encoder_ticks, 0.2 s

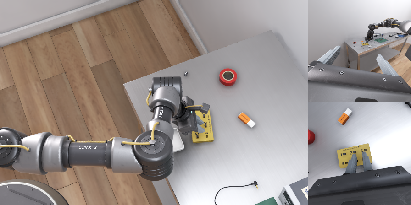R joints 109 77 -121 99 -74 -27 -6, 458 -665 50, 23 -44 -87, -89 -45 -1, 18. L joints 50 54 -33 136 -35 8 -104, 432 105 301, 20 -98 -7, -96 -18 -22, 110. Torso joints 699. Camera -301 -853 1550, 45 21 -87, 38 -93 -3
3292,2921,672,3174,1208,1736,1977,18,2612,2666,1671,3592,1649,2139,863,110,699

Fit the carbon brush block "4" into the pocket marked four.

3295,2956,677,3210,1190,1723,1983,18,2612,2666,1671,3590,1648,2140,862,110,699
